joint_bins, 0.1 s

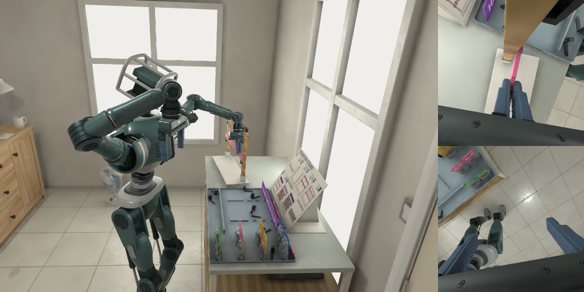R joints 166 57 -128 97 -50 115 -145, 333 -338 509, 1 0 -100, 0 -100 0, 110. L joints 50 100 -59 105 -69 67 -57, 362 462 188, 18 -30 -94, -85 -53 0, 5. Torso joints 490. Base. Camera 779 -1202 933, -29 88 -38, 95 32 3

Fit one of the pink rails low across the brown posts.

128 128 128 128 128 128 128 255 127 128 126 128 128 126 128 0 128 128 128 128
